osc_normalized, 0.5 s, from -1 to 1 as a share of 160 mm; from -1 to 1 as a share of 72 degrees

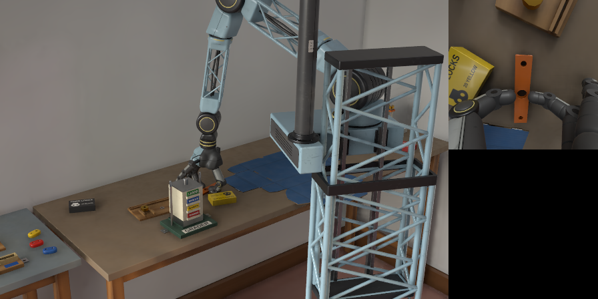R 488 380 7, 5 4 -100, 78 62 6, 21, tips 0 -25 157, 30 116 165, 0 19 160, -30 115 165. Base. Camera -1707 788 1078, 90 -20 -38, -21 -98 0

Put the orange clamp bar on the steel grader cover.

[-0.123, 0.050, 0.485, 0.005, -0.001, -0.012, 0.93, 0.000, 0.022, -0.001, 0.000, -0.027, 0.016, 0.000, -0.022, -0.011, 0.000, -0.024, 0.014, 0.000, 0.000, 0.000]
